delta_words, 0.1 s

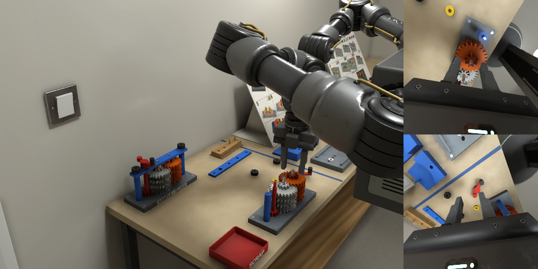R 324 555 1147, 0 100 0, 50 0 -86, 35. L 249 564 981, 0 100 0, 87 0 -50, 41. Base. Camera 1487, -1 42 91, 100 2 0

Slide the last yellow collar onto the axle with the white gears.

R left 41 down 19 near 23 tipaway 0 L left 20 up 34 near 11 tipaway 0 open 1 B500500500
